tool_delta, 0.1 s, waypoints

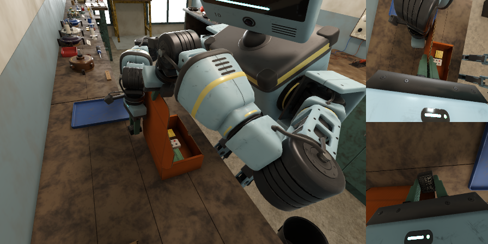R -153 508 557, -7 99 -8, -52 3 85, 33. L -59 313 493, -30 84 45, 91 11 40, 2. Base. Camera 574, 5 64 77, 100 -7 0

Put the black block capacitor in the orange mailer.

R501501491500499501498 L500501500500500499498 B500500500
